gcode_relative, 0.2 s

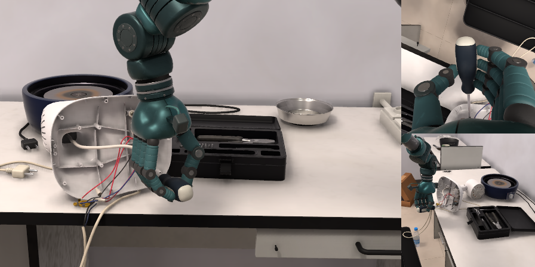R 381 440 93, -8 -18 -98, -41 90 -13, 24, tips 0 -24 145, 35 18 146, 12 19 145, -12 18 146, -35 16 146. Camera -571 403 510, 94 -1 -33, 0 -100 2

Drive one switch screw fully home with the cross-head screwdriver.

G91 G1 X-0.7 Y2.1 Z-1.1 A-6.6 B-2.8 C1.3 S9.2
